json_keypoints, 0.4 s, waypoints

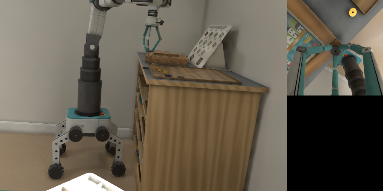R 340 -238 877, 0 0 -100, -100 0 0, 24, tips 0 -16 198, 14 10 198, -19 11 199. Base. Camera -105 -1951 1016, 24 94 -23, 97 -22 8
{"arm": {"points": [339.4, -237.7, 997.2, 361.7, -237.9, 877.2, 317.3, -237.8, 877.2], "thumb": [0.0, -16.1, 198.2], "index": [14.4, 9.8, 198.3], "middle": [-19.2, 11.3, 199.1]}, "base": [0.0, 0.0, 0.000]}

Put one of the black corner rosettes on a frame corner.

{"arm": {"points": [340.5, -240.4, 994.8, 355.4, -240.6, 874.9, 326.0, -240.5, 874.8], "thumb": [-1.0, -9.2, 196.2], "index": [-1.9, 6.0, 193.1], "middle": [1.6, 1.9, 191.9]}, "base": [0.0, -0.1, 0.000]}
